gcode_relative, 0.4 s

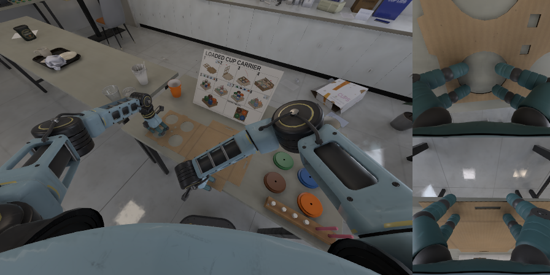R 316 47 13, 27 -12 -96, 41 91 0, 74, tips 18 -45 131, 19 45 131, -19 45 131, -19 -45 131. L 552 310 -5, -5 -11 -99, -41 -91 12, 32, tips 19 25 109, 19 -23 109, -19 -23 109, -19 24 109. Base. Head 6 56. Camera 123 8 631, 55 6 -83, 10 -100 0

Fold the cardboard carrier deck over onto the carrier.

T1 G91 G1 X-1.6 Y1.1 Z-0.2 A0.0 B0.0 C0.0 S74.0
T2 G91 G1 X-0.7 Y-3.7 Z3.7 A0.2 B-0.1 C0.5 S35.5
T2 M100 (index) 0.0 -1.1 0.5
T2 M100 (middle) 0.0 -0.9 0.7
